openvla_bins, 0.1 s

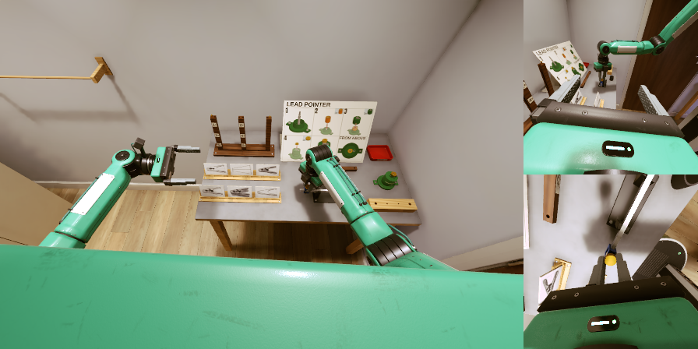R 199 50 931, 0 55 84, 55 70 -46, 21. L -220 -31 711, 100 1 7, 3 87 -49, 110. Base. Camera 911, 0 -54 -84

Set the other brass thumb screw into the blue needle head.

127 128 128 129 147 157 0 128 128 128 128 128 128 255 128 128 128
